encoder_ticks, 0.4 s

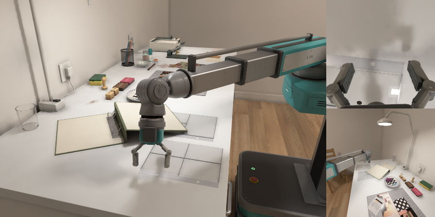R joints -51 155 186 19 -76 -50, 556 709 780, -8 38 -92, 99 14 -3, 70. Torso joints 460. Camera 381 1228 1200, 24 -87 -42, -96 -26 0
1473,155,186,2259,1185,1484,70,460

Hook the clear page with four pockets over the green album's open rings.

1473,152,182,2259,1186,1483,70,458
